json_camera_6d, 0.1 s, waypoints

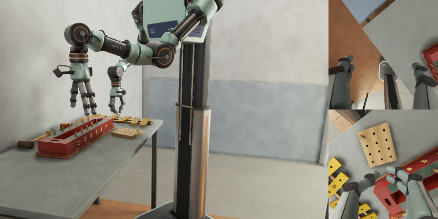R -282 9 1520, 3 99 17, -65 15 -75, 14, tips 0 -16 146, 12 15 146, -12 14 146. L -280 -9 847, -2 98 20, -64 -17 75, 126, tips 0 75 145, 12 -74 147, -12 -74 147. Base. Camera 1222, 2 -98 -20
{"right": {"position": [-0.282, 0.009, 1.520], "rotation": [0.762, 0.088, -0.642, -0.647, 0.145, -0.748], "gripper": 0.014, "thumb": [0.000, -0.016, 0.146], "index": [0.012, 0.015, 0.146], "middle": [-0.012, 0.014, 0.146]}, "left": {"position": [-0.280, -0.009, 0.847], "rotation": [-0.766, 0.115, -0.633, -0.643, -0.165, 0.748], "gripper": 0.126, "thumb": [0.000, 0.075, 0.145], "index": [0.012, -0.074, 0.147], "middle": [-0.012, -0.074, 0.147]}, "base": [0.000, 0.000, 0.000]}

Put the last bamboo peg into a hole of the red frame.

{"right": {"position": [-0.208, 0.018, 1.517], "rotation": [0.801, 0.078, -0.593, -0.598, 0.097, -0.795], "gripper": 0.016, "thumb": [0.000, -0.017, 0.146], "index": [0.012, 0.015, 0.146], "middle": [-0.012, 0.014, 0.146]}, "left": {"position": [-0.281, -0.008, 0.847], "rotation": [-0.766, 0.114, -0.633, -0.643, -0.166, 0.748], "gripper": 0.126, "thumb": [0.000, 0.075, 0.145], "index": [0.012, -0.074, 0.147], "middle": [-0.012, -0.074, 0.147]}, "base": [0.000, 0.000, 0.000]}
